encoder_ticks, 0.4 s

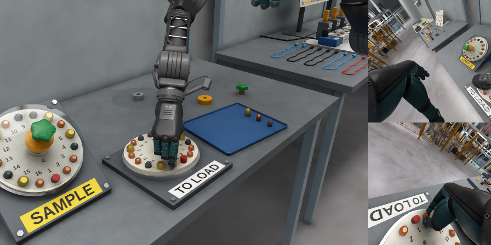R joints 34 24 -61 72 36 -37 10, 567 -87 56, 0 0 -100, 82 57 0, 4, tips 15 32 124, 16 59 126, 7 44 67, -10 42 59. L joints 27 -7 -20 122 -11 -115 15, 499 94 436, 0 0 -100, -100 0 0, 96, tips 15 12 123, 21 -106 124, 4 -106 125, -13 -107 122. Torso joints 561. Base. Camera 1038 378 507, -65 -60 -47, -68 73 1
2432,2326,1351,2862,2461,1622,2159,4,15,32,124,16,59,126,7,44,67,-10,42,59,2356,1969,1815,3439,1924,741,2214,96,15,12,123,21,-106,124,4,-106,125,-13,-107,122,561,0,0,2048

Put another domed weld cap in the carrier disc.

2432,2326,1351,2863,2461,1621,2159,14,15,25,124,15,67,126,7,44,68,-10,41,61,2356,1969,1815,3439,1924,741,2214,96,15,12,123,21,-106,124,4,-106,125,-13,-107,122,562,0,0,2048
